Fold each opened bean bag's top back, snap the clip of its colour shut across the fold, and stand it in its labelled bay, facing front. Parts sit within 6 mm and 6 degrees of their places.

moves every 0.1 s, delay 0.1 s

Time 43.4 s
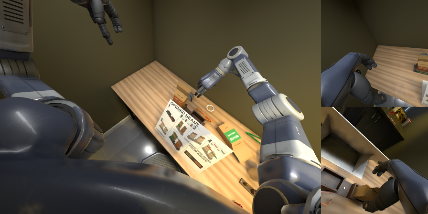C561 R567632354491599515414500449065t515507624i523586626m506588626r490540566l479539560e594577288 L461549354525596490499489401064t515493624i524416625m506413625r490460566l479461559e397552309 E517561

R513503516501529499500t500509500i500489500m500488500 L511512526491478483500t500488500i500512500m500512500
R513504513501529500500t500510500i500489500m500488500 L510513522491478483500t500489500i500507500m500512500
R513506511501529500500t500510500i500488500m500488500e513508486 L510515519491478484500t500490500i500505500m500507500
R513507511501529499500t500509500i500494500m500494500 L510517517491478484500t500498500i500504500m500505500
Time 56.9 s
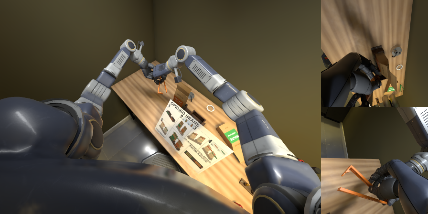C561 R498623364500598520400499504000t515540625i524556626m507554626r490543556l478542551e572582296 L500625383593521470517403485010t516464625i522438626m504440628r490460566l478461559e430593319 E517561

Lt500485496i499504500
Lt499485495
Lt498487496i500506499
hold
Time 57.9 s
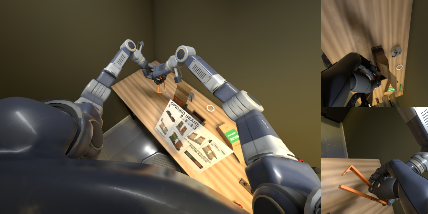C561 R498623364500598520400499504000t515540625i524556626m507554626r490543556l478542551e572582296 L500625383593521470517403485008t515462625i522438628m504439628r490460566l478461559e430593319 E517561

Rt499500500i500499500m500499500
Rt500499500i500501500m500502500
Rt500498500i500503500m500503500
Rt500497499i500504499m500504499
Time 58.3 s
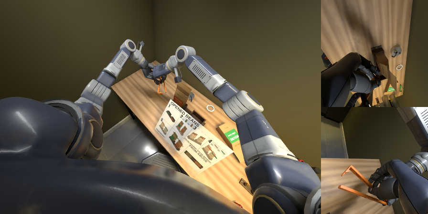C561 R498623364500598520400499504005t515537625i524558626m507557626r490543556l478542551e572582296 L500625383593521470517403485008t515462625i522438628m504439628r490460566l478461559e430593319 E517561

Rt500492499i500507499m500507499r500499502l500499501
Rt500485499i500514499m500514499r500498506l501498505
Rt500479500i499520500m500520500r500499504l500499503
Rt500476500i499523500m500523500l501499505
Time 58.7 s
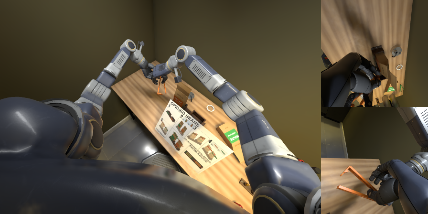C561 R498623364500598520400499504033t515523625i524572625m507571625r490541560l478540555e572582296 L500625383593521470517403485008t515462625i522438628m504439628r490460566l478461559e430593319 E517561

Rt500481500i500517500m500518500r500499505l501499504
hold
Ri500503500r500499504l500500502
Rr500500502l500500501
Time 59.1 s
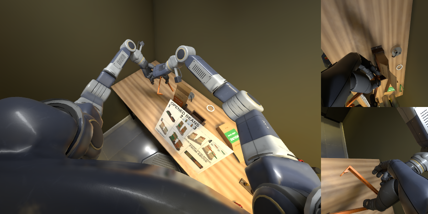C561 R498623364500598520400499504069t515505625i524589625m507589625r490540565l479539559e572582296 L500625383593521470517403485008t515462625i522438628m504439628r490460566l478461559e430593319 E517561

hold
R501494497
R501485495
R502477494501503500500
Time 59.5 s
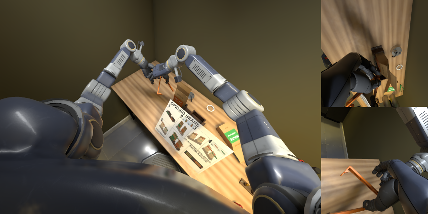C561 R499619363500598520400499505070t515504624i524589626m507589625r490540566l479539559e572581296 L500625383593521470517403485008t515462625i522438628m504439628r490460566l478461559e430593319 E517561

R505473492501507501500
R509475492500513502500
R513481492500521502500e522496494
R515486492500526503500
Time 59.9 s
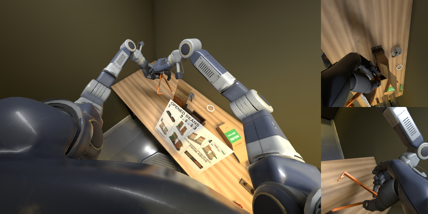C561 R502610361502598521403497524070t515504624i524589626m507589625r490540566l479539559e580579294 L500625383593521470517403485008t515462625i522438628m504439628r490460566l478461559e430593319 E517561

R516489493500527504500
R516491493500527504500
R516494493500527503500
R516496492499527503500
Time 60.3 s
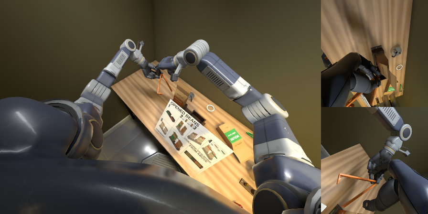C561 R509606358505598519421492561070t515504624i524589626m507589625r490540566l479539559e588580290 L500624383593521470517403485008t515462625i522438628m504439628r490460566l478461559e429593320 E517561

R516498492499527503500e507502495
R516499493500527503500e505502496
R516502493500527503500e501504497
R516504493500528503500
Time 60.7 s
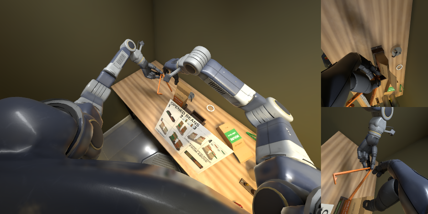C561 R516607356508598516452490587070t515504624i524589626m507589625r490540566l479539559e590582288 L500625383593521470517403485008t515462625i522438628m504439628r490460566l478461559e430593320 E517561

R516506493500528503500
R516509493500527503500
R516511493500527503500
R516513493500527503500e494509499
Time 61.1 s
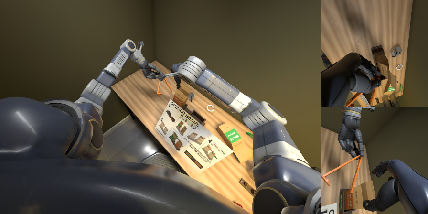C561 R523610353509599513493488599070t515504624i524589626m507589625r490540566l479539559e588587286 L500625383593521470517403485008t515462625i522438628m504439628r490460566l478461559e430593320 E517561

R516515493500527503500e492508500
R516517494500527503500e490511499
R516519494500527503500e489513498
R516522493500527503500e489513498
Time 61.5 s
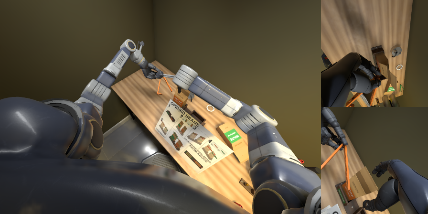C561 R531619351508599509539489591070t515504624i524589626m507589625r490540566l479539559e584592286 L500625383593521470517403485008t515462625i522438628m504439628r490460566l478461559e430593320 E517561

R517524493500527503500e489513497
R516525493500525502500
R514527494500522502500
R511527496500517502500
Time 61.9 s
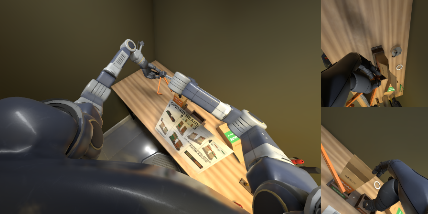C561 R537629348507600506567491574070t515504624i524589626m507589625r490540566l479539559e580598283 L500625383593521470517403485008t515462625i522438628m504439628r490460566l478461559e430593320 E517561

R508524499500509501500
R507518503 L502499499501498500500
R510510507 L504499500502495500500
R512506509 L507499501502492501500e495503495
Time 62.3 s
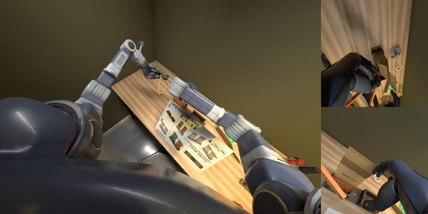C561 R540638350507600506573491568070t515504624i524589626m507589625r490540566l479539559e579601281 L501625384594522473518403484008t515462625i522438628m504439628r490460566l478461559e429594319 E517561

R512505509 L509499502503489502500
R511507508 L510499503504487502500
R510509507e503498500 L510499503504486501500
R507513505e502499499 L510499503504486501500
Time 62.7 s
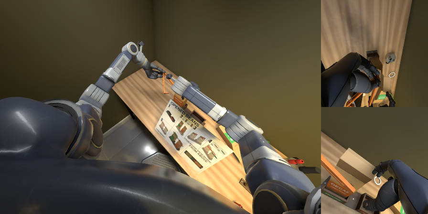C561 R545641354507600505572491568070t515504624i524589626m507589625r490540566l479539559e581601281 L505625386597525492523404483008t515462625i522438628m504439628r490460566l478461559e427598315 E517561

R504514502e500502498 L510499504505486501500
R501515498 L511499503505486501500
R498515496 L511499503504485502500
R495512494 L511499503504486502500
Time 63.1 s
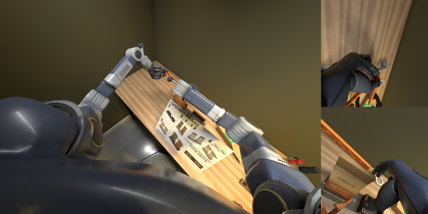C561 R545648355507600506572491568070t515504624i524589626m507589625r490540566l479539559e580603279 L509625389595527515529406483008t515462625i522438628m504439628r490460566l478461559e427602312 E517561

R494508493 L511499503504487501500
R495503493 L510499503504488501500
R496496495 L508499502503490501500
R498494497 L505499501502493501500
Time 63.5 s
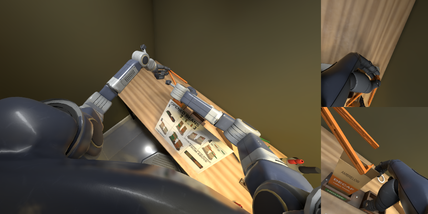C561 R543650353507600506572491569070t515504624i524589626m507589625r490540566l479539559e579604278 L513625392590527533534407483008t515462625i522438628m504439628r490460566l478461559e429604311 E517561

hold
L501499498
R501499499
hold
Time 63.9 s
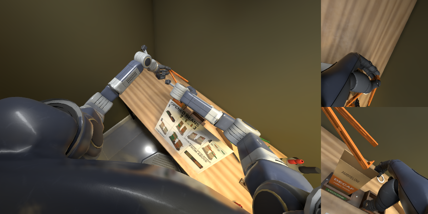C561 R543649353507600506572491569070t515504624i524589626m507589625r490540566l479539559e579604279 L513625392589527536535408483008t515462625i522438628m504439628r490460566l478461559e429604311 E517561

L501499498498499500500
L502499498495497501500e502493508
L505501495494497502500
L510505489495498502500
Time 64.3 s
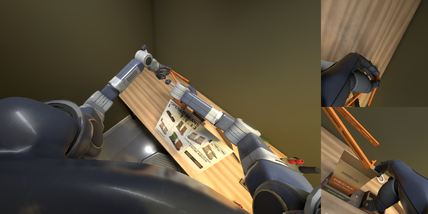C561 R543649353507600506572491568070t515504624i524589626m507589625r490540566l479539559e579604279 L514625392588530537536407490008t515462625i522438628m504439628r490460566l478461559e430602313 E517561

L514508484497499502500
L517509482498500502500
L514512485498499501500
L510518488498499500500e505505497
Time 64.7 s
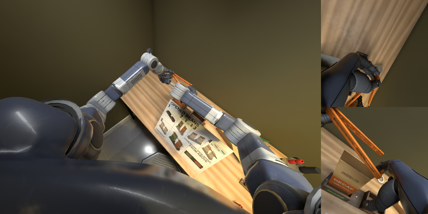C561 R543649353507600506572491568070t515504624i524589626m507589625r490540566l479539559e579604279 L520630385586534537539408494008t515462625i522438628m504439628r490460566l478461559e433605312 E517561

L507522492497500499500e504506496
L504524494497500498500e504507494
L504524494497499497500e504508493
L502521496497499495500
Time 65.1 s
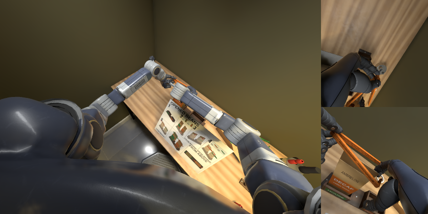C561 R543649353507600506572491568070t515504624i524589626m507589625r490540566l479539559e579604279 L523640383587533536536407499008t515462625i522438628m504439628r490460566l478461559e434608309 E517561

L501519496497499494500
L500518497497499494500
L500516497497499494500
L500513496498499494500
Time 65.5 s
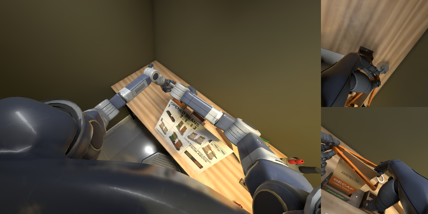C561 R543649353507600506572491568070t515504624i524589626m507589625r490540566l479539559e579604279 L523648382589527536527404504008t515462625i522438628m504439628r490460566l478461559e435612305 E517561

L501511496499499495500
L502509496500499496500
L502505496500500497500
L500501497
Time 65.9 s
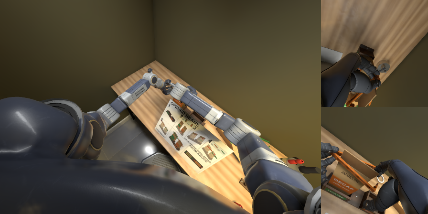C561 R543649353507600506572491568070t515504624i524589626m507589625r490540566l479539559e579604279 L524652381591521537521402505008t515462625i522438628m504439628r490460566l478461559e436615301 E517561

hold
hold
hold
R502497504499501501500t500491500i500509500m500509500
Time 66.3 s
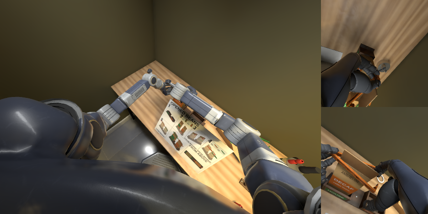C561 R543649353507600506572491568070t515504624i524589626m507589625r490540566l479539559e579604279 L524652381591521537521402505008t515462625i522438628m504439628r490460566l478461559e436615301 E517561

R505494510498501503500t500484498i500513500m500517500
R507493514497500504500t500486498
R507493515496500503500i500507499
R505495513498500502500i500504499
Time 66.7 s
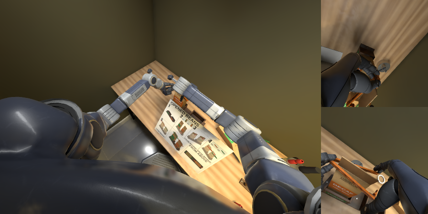C561 R545646359502600500573498568096t515489623i524603625m507606625r490540566l479539559e578601282 L524652381591521537521402505008t515462625i522438628m504439628r490460566l478461559e436615301 E517561

R503498509499500502500t500499500e499492507
R501500506
R500500505
R500502505
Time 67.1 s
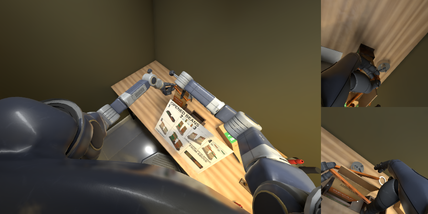C561 R546647362500600500573500568096t515488623i524606624m507606625r490540566l479539559e578599284 L524652381591521537521402505008t515462625i522438628m504439628r490460566l478461559e436615301 E517561

R500504504
R500509502
R500513500
R500513499 L501499498500498500500
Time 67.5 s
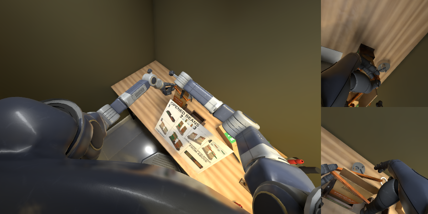C561 R546651364500600500573500568096t515488623i524606624m507606625r490540566l479539559e576599284 L524653381591521537521402505008t515462625i522438628m504439628r490460566l478461559e436615301 E517561

R500509498 L502499498500497500500
R500504497 L502500498500496500500
R499501497 L501500498500495500500
R499501497 L501499498500495500500
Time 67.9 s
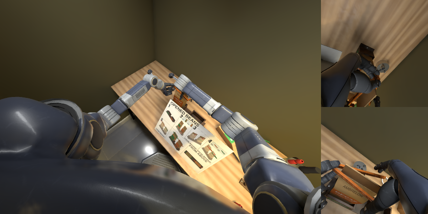C561 R546653364501600500573500568096t515488623i524606624m507606625r490540565l479539559e576600284 L524653381588521542520402506008t515462625i522438628m504439628r490460566l478461559e436616300 E517561

R499500497 L502499498500495500500e500500500
R500499497 L502499498500494499500
R500499497 L501499499500494500500
L501499499500495500500
